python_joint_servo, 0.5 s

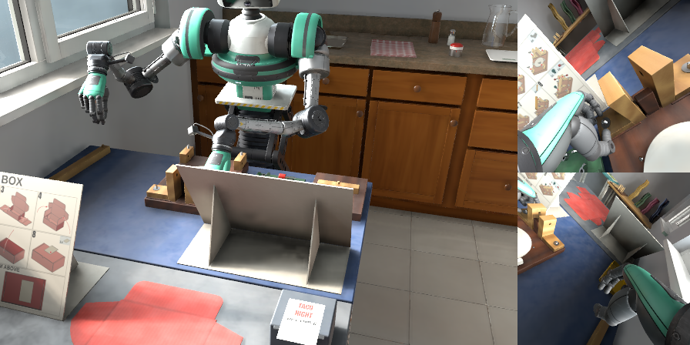R joints 16 48 18 117 57 -92 -1, 470 -379 966, 0 0 -100, 98 21 0, 27, tips 15 26 124, 24 68 125, 6 68 125, -10 40 66, -22 39 59. L joints 45 11 -44 87 8 -78 42, 590 30 804, 1 1 -100, -100 1 -1, 15, tips 18 -26 106, 17 -68 107, 7 -44 72, -10 -41 64, -21 -38 57. Torso joints 234. Base. Camera 1766 487 1542, -86 -23 -46, -26 97 0
right.servo_j([0.287, 0.835, 0.310, 2.042, 1.000, -1.604, -0.012])
right.gripper.move(0.027)
right.move_thumb(0.015, 0.026, 0.124)
right.move_index(0.024, 0.068, 0.125)
right.move_middle(0.006, 0.068, 0.125)
right.move_ring(-0.010, 0.040, 0.066)
right.move_little(-0.022, 0.039, 0.059)
left.servo_j([0.778, 0.196, -0.769, 1.512, 0.133, -1.363, 0.739])
left.gripper.move(0.015)
left.move_thumb(0.018, -0.026, 0.106)
left.move_index(0.017, -0.068, 0.107)
left.move_middle(0.007, -0.044, 0.072)
left.move_ring(-0.010, -0.041, 0.064)
left.move_little(-0.021, -0.038, 0.057)
torso.move(0.234)
base.move(0.000, 0.000, 0.000)

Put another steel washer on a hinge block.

right.move_index(0.024, 0.067, 0.125)
right.move_little(-0.021, 0.039, 0.059)
left.servo_j([0.679, 0.473, -0.702, 1.874, 0.490, -1.336, 0.393])
left.gripper.move(0.016)
left.move_thumb(0.018, -0.025, 0.106)
left.move_middle(0.007, -0.044, 0.074)
left.move_ring(-0.010, -0.041, 0.066)
left.move_little(-0.021, -0.038, 0.059)
base.move(0.000, 0.000, -0.001)
